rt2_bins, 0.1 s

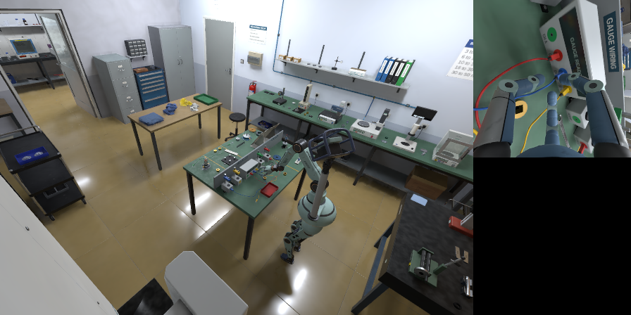R 574 -35 97, 76 15 -63, 49 -77 41, 28, tips 0 -22 147, 19 11 147, -20 11 147. Base. Camera -149 1499 1551, 45 -66 -61, -80 -59 5

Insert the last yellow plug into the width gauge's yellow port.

0 123 139 128 128 129 142 204 128 128 128 128 128 128 128 128 128 128 128 128
